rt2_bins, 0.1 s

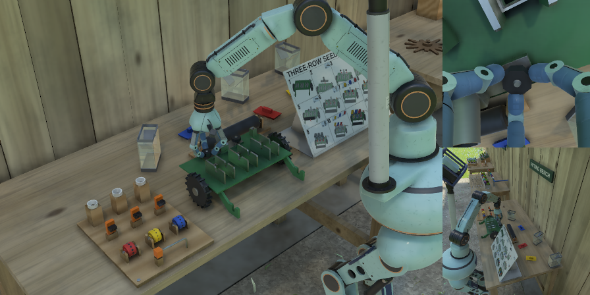R 371 433 93, 0 0 -100, 80 59 0, 27, tips 0 -22 144, 19 12 144, -18 10 144. Base. Camera -803 1301 1054, 66 -52 -55, -64 -77 -4

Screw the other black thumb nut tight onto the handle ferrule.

0 128 128 128 128 128 153 236 128 127 129 131 129 129 125 130 129 128 128 128
